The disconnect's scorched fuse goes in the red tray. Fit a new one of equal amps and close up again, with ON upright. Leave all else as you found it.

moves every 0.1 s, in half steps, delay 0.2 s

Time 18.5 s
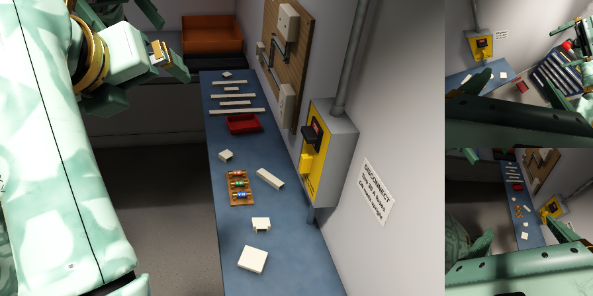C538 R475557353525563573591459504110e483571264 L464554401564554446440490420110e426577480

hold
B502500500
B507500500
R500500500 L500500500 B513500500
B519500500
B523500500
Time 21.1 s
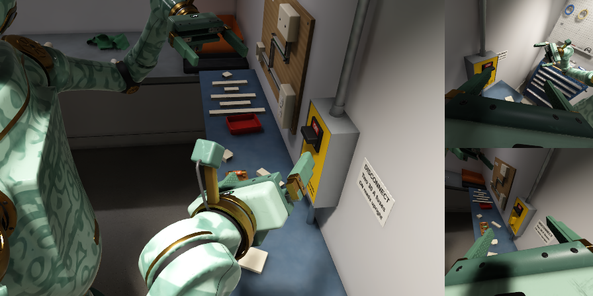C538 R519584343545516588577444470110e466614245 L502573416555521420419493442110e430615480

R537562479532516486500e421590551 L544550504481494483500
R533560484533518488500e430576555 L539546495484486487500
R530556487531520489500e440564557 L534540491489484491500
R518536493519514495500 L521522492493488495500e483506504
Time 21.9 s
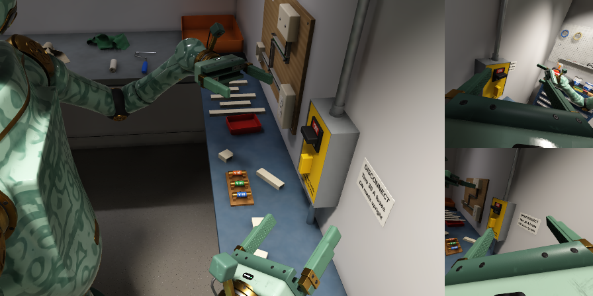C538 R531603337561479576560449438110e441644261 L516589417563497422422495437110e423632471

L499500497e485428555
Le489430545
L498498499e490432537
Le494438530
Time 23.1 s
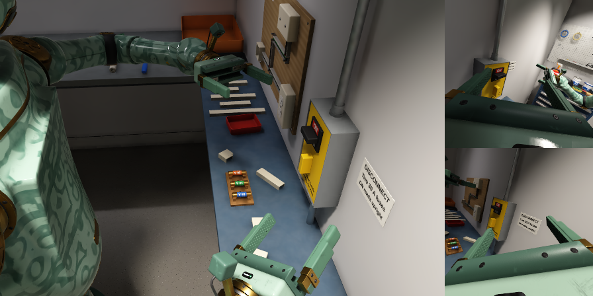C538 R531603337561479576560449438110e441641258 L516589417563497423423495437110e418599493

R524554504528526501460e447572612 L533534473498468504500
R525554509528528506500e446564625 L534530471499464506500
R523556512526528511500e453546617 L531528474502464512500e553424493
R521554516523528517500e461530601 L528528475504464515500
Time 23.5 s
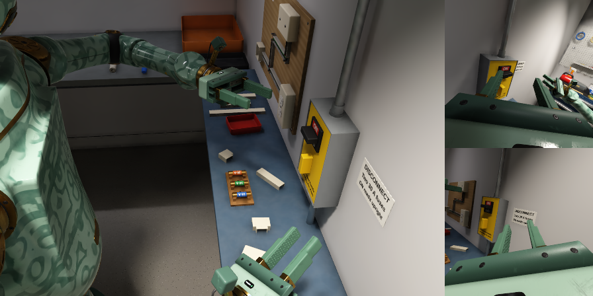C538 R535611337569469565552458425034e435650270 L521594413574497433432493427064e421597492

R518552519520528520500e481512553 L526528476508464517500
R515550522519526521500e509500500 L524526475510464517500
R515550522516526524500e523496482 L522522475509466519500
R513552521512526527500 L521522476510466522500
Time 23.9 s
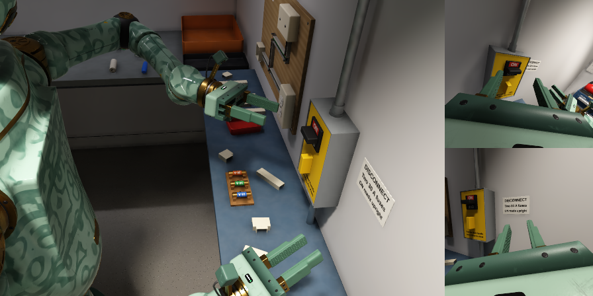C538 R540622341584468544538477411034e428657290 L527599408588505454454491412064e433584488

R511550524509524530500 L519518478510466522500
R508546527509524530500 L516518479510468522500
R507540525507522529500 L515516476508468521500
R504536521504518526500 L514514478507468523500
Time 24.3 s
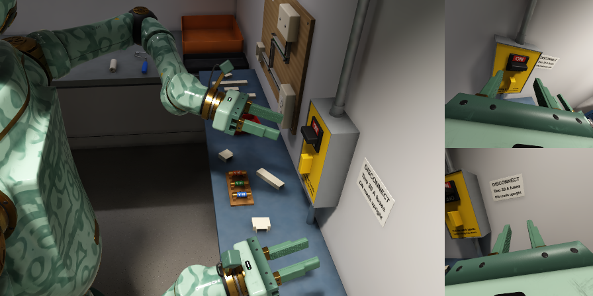C538 R543634346596483523522494403034e431657292 L532604403595522480481493402064e447578479

R503524514503514519500 L509512480507472523500
R500516509502508512500 L507510483508476521500
R500508504499504506500 L504508486507482514500
L502504490505490509500
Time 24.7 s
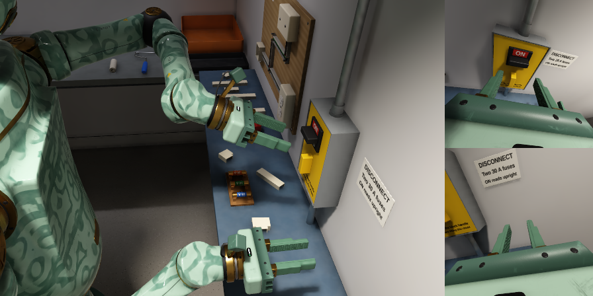C538 R544641350599498511511500401034e431658303 L535607399593537501503497400064e458574466

L500502496500496504500
L498500499499498502500
hold
R498498499
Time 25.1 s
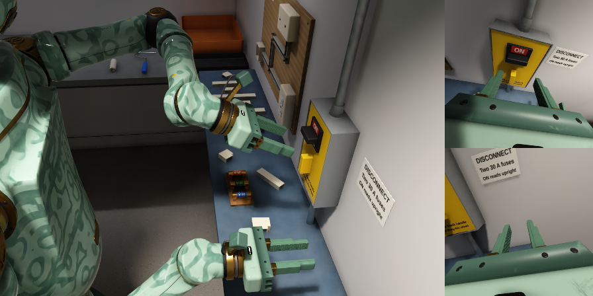C538 R544642351600500510510500400034e431658305 L535608397590542509510500400064e462573459

hold
hold
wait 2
L517496507501498498500
L535492515503496499500
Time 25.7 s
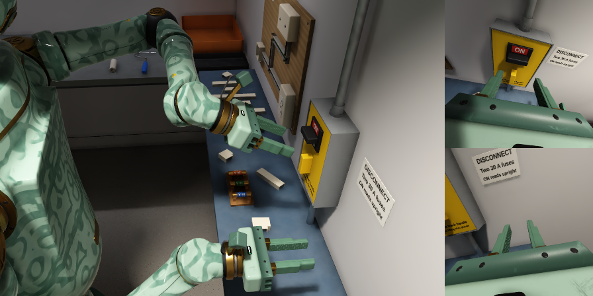C538 R543641351600500510510500400034e431658305 L535608397590542509510500400064e462573459

L546492515503496499500
L543492512
L536496507501498498500
L526496505
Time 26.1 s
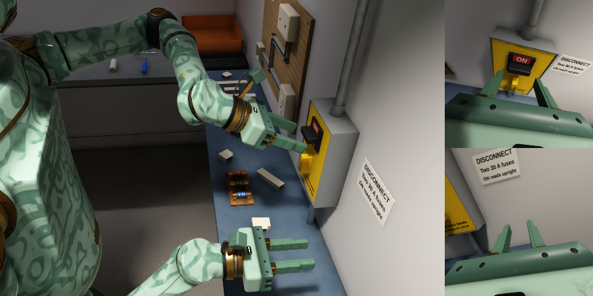C538 R544641351600500510510500400034e431658305 L542607400590541512512502401064e463572458

L516498503
L506498501
L503500499
hold
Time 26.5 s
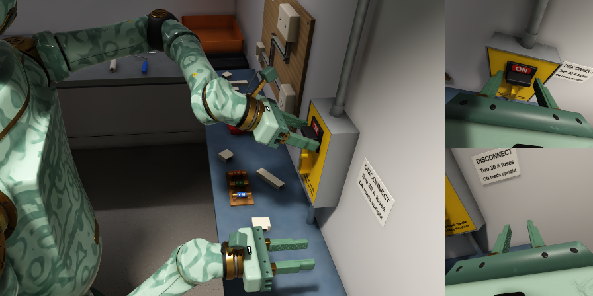C538 R544641351600500510510500400034e431658305 L548606401590541513513502401064e464573456

L498500499500500500460
L498498499500500500460
L500498500500500500460
L500498500500500500490
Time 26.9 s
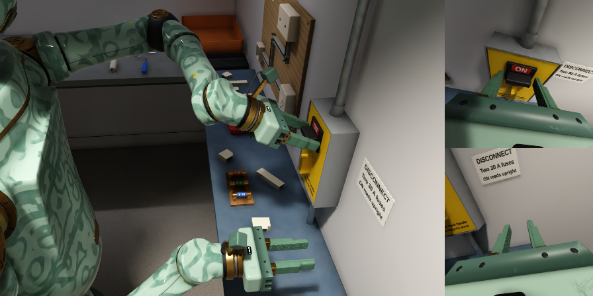C538 R544641351600500510510500400034e431658305 L548607400590541513513502401062e464573456

L500498500500500500490
L500498500500500500490
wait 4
L482498496
L465498496
L444498493
L426498494
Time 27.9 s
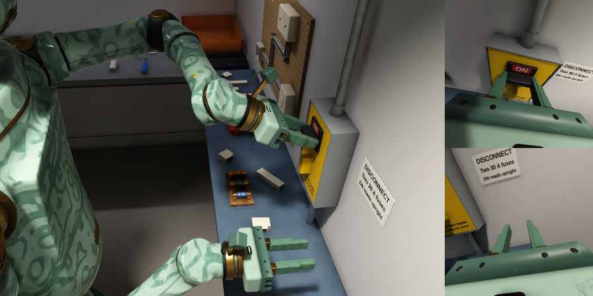C538 R544641351600500510510500400034e431658305 L548607401590541513513502401047e464573456

L430504505500500504500
L436520518499500508500
L450540546498500514500
L467556571498500521500
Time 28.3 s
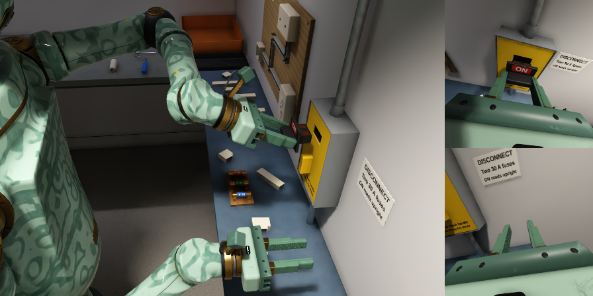C538 R543641351600500510510500400034e431658305 L535607400590541513513502401047e461573460

L480564585496502524500
L486566588496502524500
L486566588496500524500
L486564588497500523500
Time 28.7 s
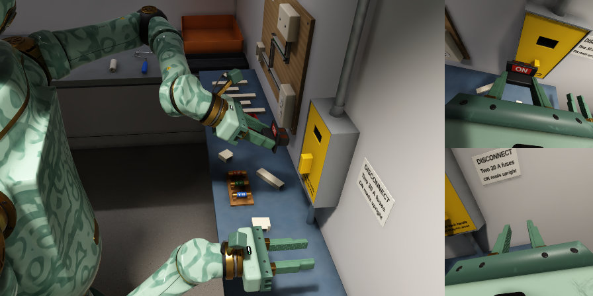C538 R543641351600500510510500400034e431658305 L528617413584553511512501401047e453575472

L486564588497500523500
L486560581497500523500
Re509500489 L490536552498500514500e474498519
Re519498476
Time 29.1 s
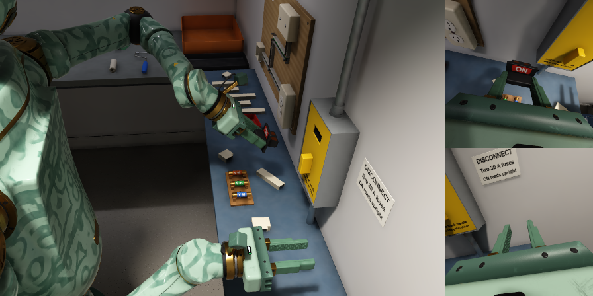C538 R543641351600500510510500400034e431658305 L525631431573567509512501401047e442579482

R498498504e524498475 L497506507501500503500
R497492523e519498502 L494528534500500511500
R494484548 L489552571498502521500
R491474575 L485562589496502524500
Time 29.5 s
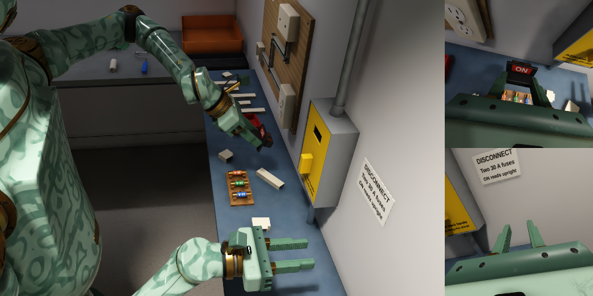C538 R543641351600500510510500400034e434658301 L524637438568572508511501401047e438579485

R489472587 L485564585495500522500
R489470591 L490566572496500518500
R488470593e531486559 L496566559497500516500
R489470596502498501500e553484545 L501564542500500511500
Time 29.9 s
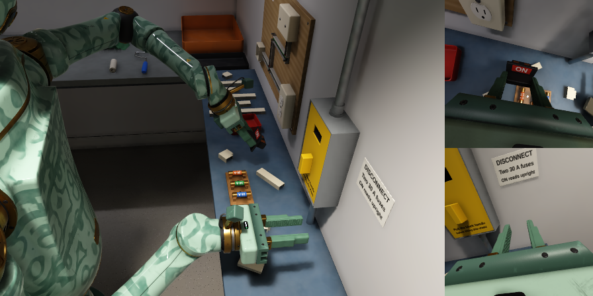C538 R542637365600500510510499400034e436657311 L521649455556583506511500401047e433581489

R488472593e559480539 L507560525499500506500
R489474585e556476542 L509552510501500503500
R490476574e549474539 L508540501
R492480558e539478530 L504528500
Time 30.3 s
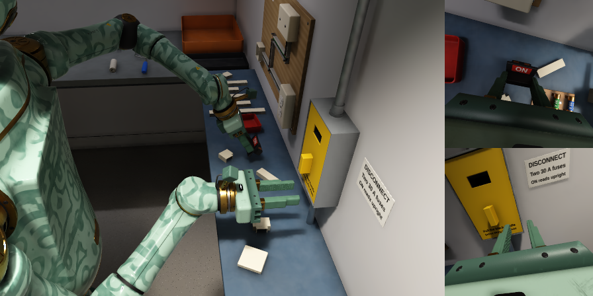C538 R540631384600500510510500400034e445654323 L521663464548587504510499401047e434586488

R494486539e529482519 L500516500
R496494518e516490509 L499506497
R498498506 L499500497500500500517
hold
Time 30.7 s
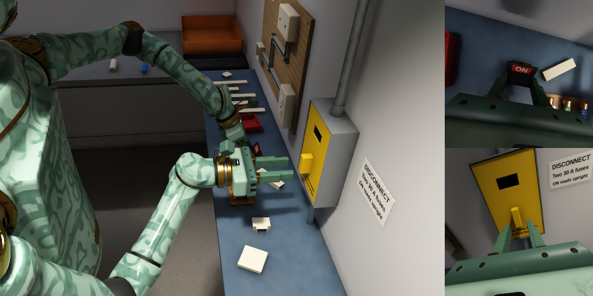C538 R539627396600500510510500400034e454649329 L522669465548588505510500401047e436589486

hold
hold
hold
hold
R515496500 L487474499501500498500
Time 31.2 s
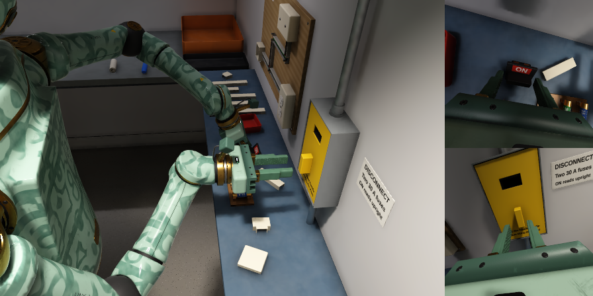C538 R539627398599500510510500401034e454649329 L522670465548588505510500401064e436589486

R532494501498500499500 L475450498500500496500
R541492500 L477438499503500484500
R539496502 L486442498503500473500
R531498503500498500500 L494448498504500467500
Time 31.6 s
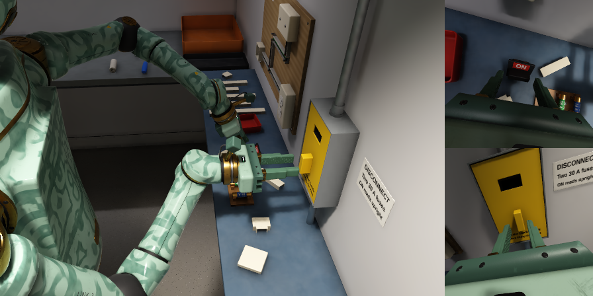C538 R543626398599500510510499401034e457648330 L519663464550586505510500401064e433587488

R525498502 L498456499503500469500
R515498500 L498466499502500475500
R507498499 L498476499502500481500
R503500499 L498488499
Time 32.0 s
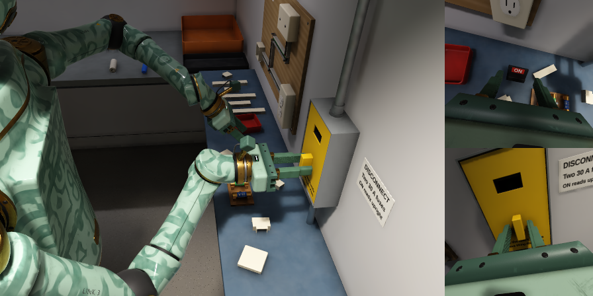C538 R549626398599500511511499401034e461645331 L518654464566575507510500401064e423587493

R500500500
hold
R498500499500500500466 L500500500
hold
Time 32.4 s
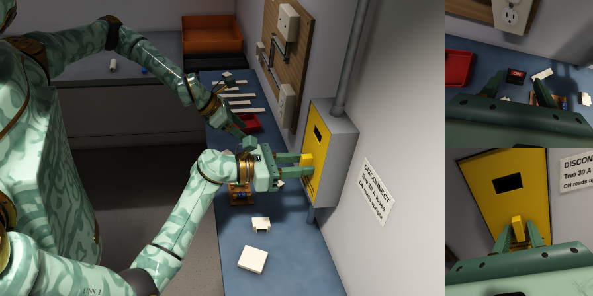C538 R550626398599500511511499401034e462645331 L518651464572569508510500401064e420588494

R500500500
hold
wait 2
R481498498 L510490472500500489465
R463498495 L522480444502500481500
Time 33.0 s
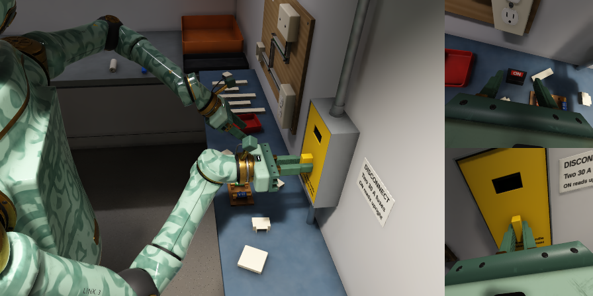C538 R550626398599500511511499401015e462645331 L518651464572569507510500401064e420588494

R440500492 L530472417503500473500
R428502480 L529464404504500467500
R462510451 L536464398503500464500e557546464
R495526421 L543466396504500465500e560548456
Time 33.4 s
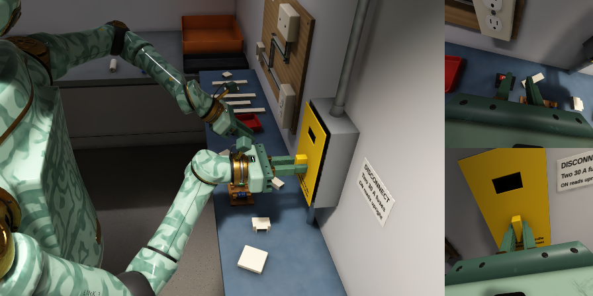C538 R545626398599500511511499401015e458647329 L523648454580560508510500401029e424592492

R513534399 L543466397504500465500e563552447
R513532394 L538464397503498464500e562554438
R511532394 L536464398503498464500
R512532396502502501500 L537464400504500465500
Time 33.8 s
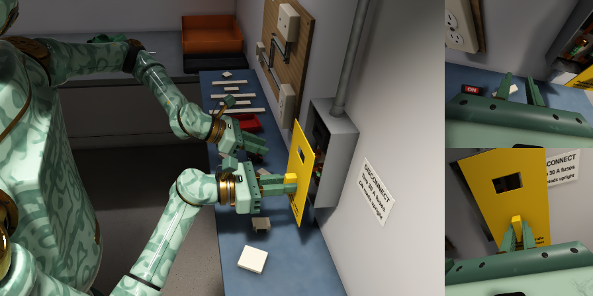C538 R540630386599500511511499401015e454653316 L530642435591541509510500400029e436602483

R513532401 L535466404504500467500
R510530411501502498500 L530470411503500469500
R509524430 L522476429502500475500
R506516450 L515482450502500481500e524512454
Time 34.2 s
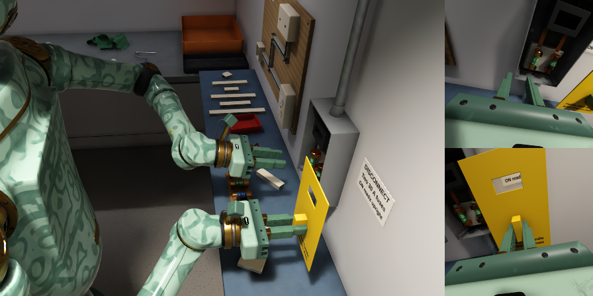C538 R543638362599500511511500401015e451654296 L538634412599514510510500400029e448613467

R502506475 L509490475
R500502491
hold
hold
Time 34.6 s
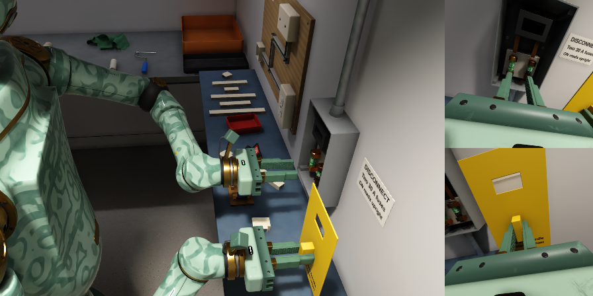C538 R544641351599499510510500401015e449653286 L542630400600500510510500400029e453616457

hold
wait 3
R499498502
hold
hold
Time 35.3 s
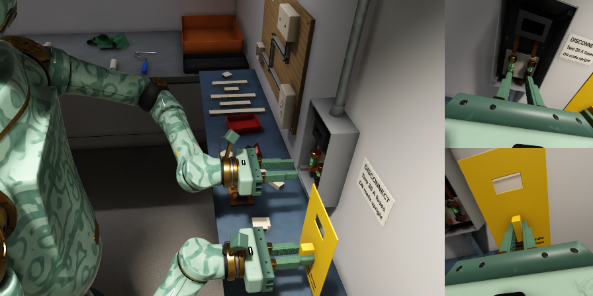C538 R544642351599500510510500401015e449653286 L542630400600500510510500400029e453616457

hold
L516498489503498499500
L531496479
L543496471503496499500
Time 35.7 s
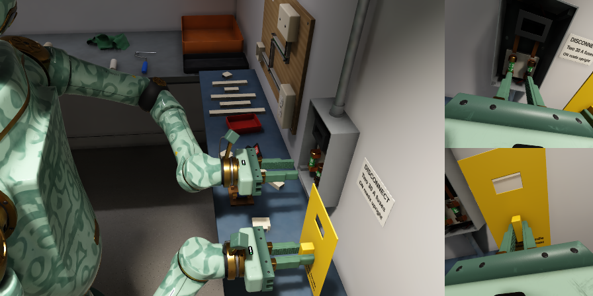C538 R544641351599500510510500401015e449653287 L542630400600500510510500400029e453616457

L542496473504496500500
L538496484
L532498496
L525500502
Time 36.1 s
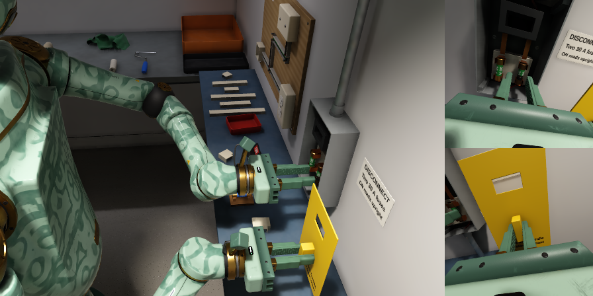C538 R544642351600500510510500400015e449653287 L551629395599499512512503401029e458616448

R500498500 L517500501
L509498500
hold
L500498500
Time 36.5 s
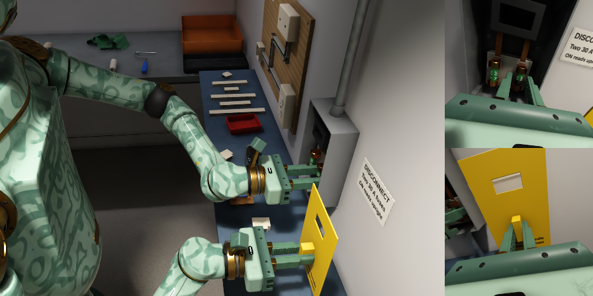C538 R544641351599500510510500401015e449653287 L556629395599499513513503401029e460614445

L500500500500500500471
hold
hold
hold
hold
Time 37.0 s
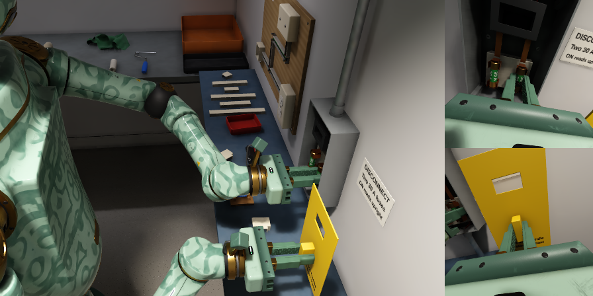C538 R544641351599500510510500401015e449653287 L556629395599499513513503401013e461614445

hold
L479498498
L460498496
L438496493
L431498498e478518525
L428506521498496506500
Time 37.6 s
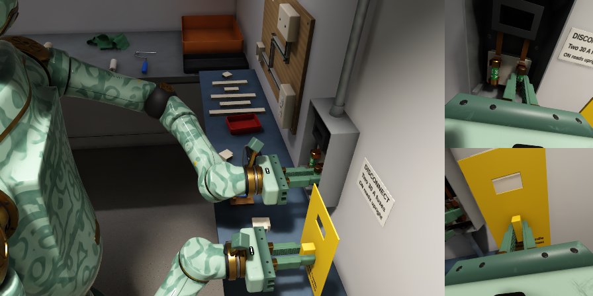C538 R545642351599500510510500401015e449653286 L553630394599499512512503401012e459615447

L431514548494494513500
L450520581493492521500
L472526604491492526500
L487530616489490530500e458468578
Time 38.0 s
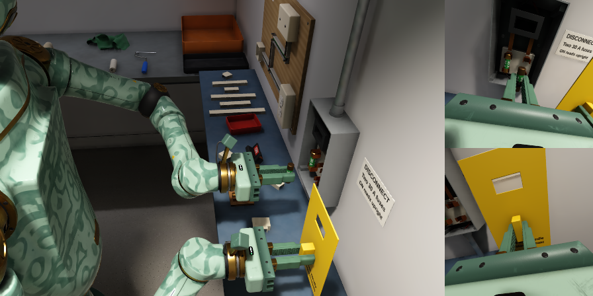C538 R545641351599500510510500401015e449653286 L538631398599504514514502401012e453619455

L488530617489490530500e459460574
L485530614490490533500
L484530613490490533500
L485528614489490530500
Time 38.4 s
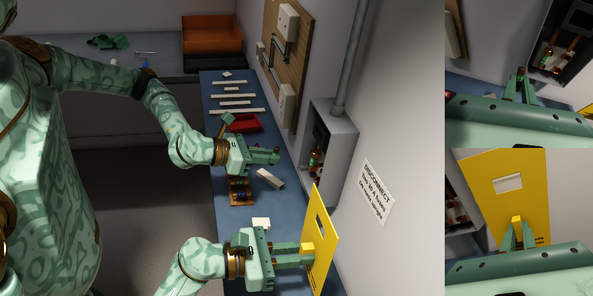C538 R544641351599500510510500401015e449653286 L534637421595525519520498402012e444614471

L485530614489490530500
L485530614489490530500
L484528613488490532500
L484528613488490532500
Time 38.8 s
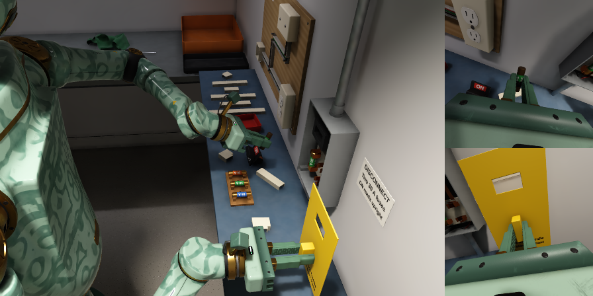C538 R544641351599500510510500401015e449653286 L531643445585547523528496404012e434606483

L484528613491492531500
L484528613491492531500
L482528612489490530500
L482528612488490532500
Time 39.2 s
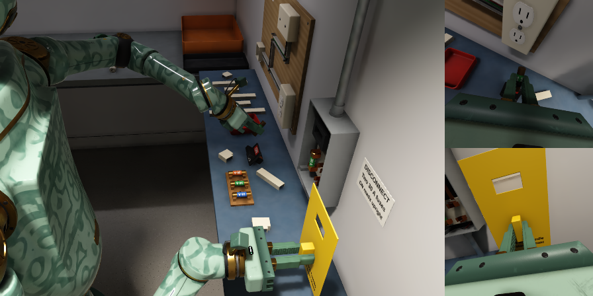C538 R544641351599500510510500401015e449653286 L528649466573564524535495407012e427598489

L483526610491490531500
L484524607491490531500
L484524598491492526500
L486518577493494521500
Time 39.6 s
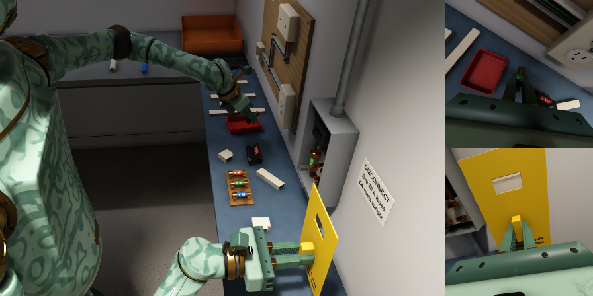C538 R544641351599500510510500401015e449653287 L524656493552582523543497410012e426593491

L489512554495496515500
L494506528
hold
hold
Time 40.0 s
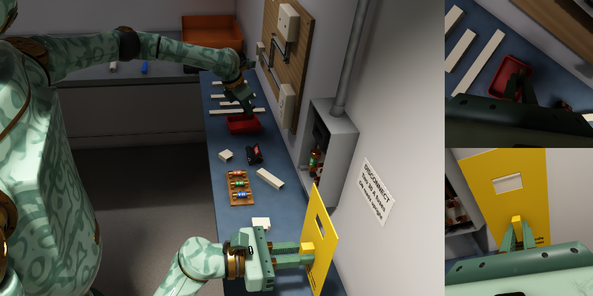C538 R544641351599500510510500401015e449653287 L521660509537591519548499412012e431594488

hold
hold
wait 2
L500498500
hold
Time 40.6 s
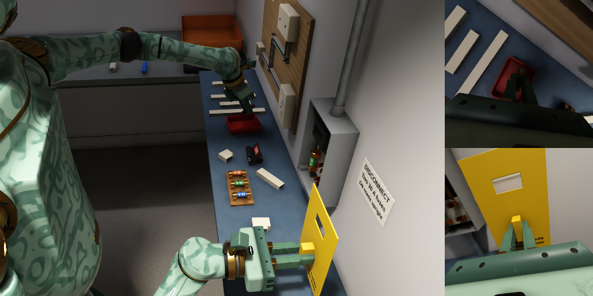C538 R544641351599500510510500401015e449653287 L521660510536591520548500412012e432594488

L500498500
L500498500
hold
L498502499
L488524497500498500500e495500502
L477546497
L479556498499498502500
L487552499
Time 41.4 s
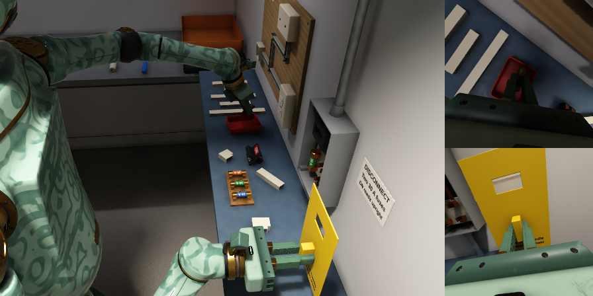C538 R544641351599500510510500401015e449653287 L521662510536591520549500413012e432594488

L496534498
L498516499501500498516
L500504500
hold
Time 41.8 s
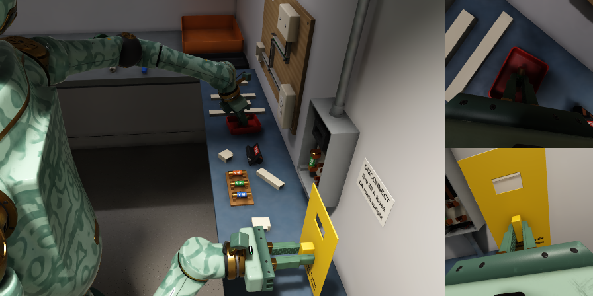C538 R544641351599500510510500401015e449653287 L518672510535592520549500413012e431598487

L500500500
hold
hold
hold
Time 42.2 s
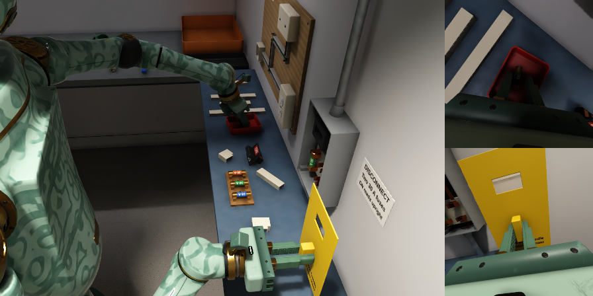C538 R544641351599500510510500401015e449653287 L518673510536591520549500413028e431598487

hold
L498472499
L500442496
L498422480498502504500
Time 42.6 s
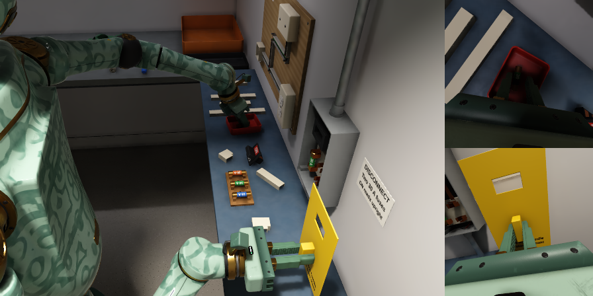C538 R544641351599500510510500401015e449653287 L518673510536591520549500413028e431598487

L498424455499506508500
L495448426497512512500
L495480402495516515500
L494498388495518517500e529488489
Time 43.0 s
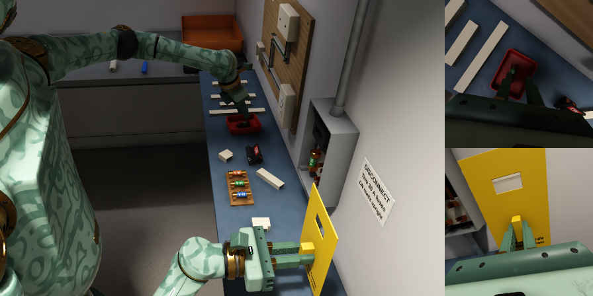C538 R544641351599499510510500401015e449653287 L518660506534592519548501412028e429592489

L495504387494518519500
L495504387495516517500
L492504388495516517500
L492502388495518517500
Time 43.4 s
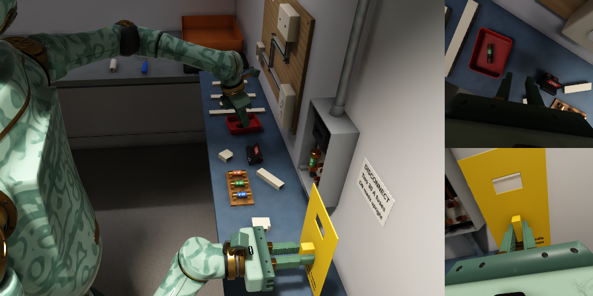C538 R544641351599500510510500401015e449653287 L517657485525596513537503407028e433589488

L491502389492518518500
L492504388492516518500
L493504390495516517500
L495502397495516515500e550496456
